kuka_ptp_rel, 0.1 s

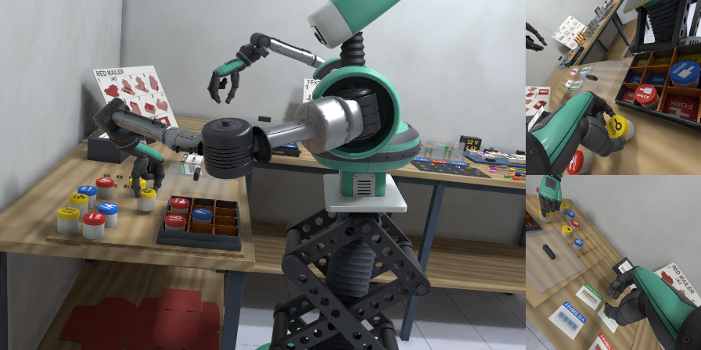R joints 83 101 -57 125 101 -65 2, 417 -341 1044, 1 0 -100, 91 41 1, 16, tips 15 31 124, 24 62 125, 6 62 125, -10 40 66, -22 39 59. L joints 80 38 -74 76 112 -86 -86, 511 128 867, 1 -2 -100, 50 87 -1, 25, tips 15 -18 124, 15 -73 125, 7 -43 70, -10 -40 62, -21 -40 56. Torso joints 222. Camera 169 1317 1298, 5 -96 -28, -99 -9 13

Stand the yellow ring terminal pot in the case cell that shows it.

R: PTP_REL {A1 0.01, A2 0.03, A3 0.01, A4 0.05, A5 0.00, A6 0.00, A7 0.02}
R: GRIP(16.2)
L: PTP_REL {A1 0.52, A2 2.08, A3 1.06, A4 4.17, A5 0.65, A6 -0.50, A7 2.72}
L: GRIP(9.6)
L: SET_middle({middle_x 0.0, middle_y 0.0, middle_z -1.7})
L: SET_ring({ring_x 0.0, ring_y 0.0, ring_z -1.6})
L: SET_little({little_x -0.4, little_y 0.1, little_z -1.6})
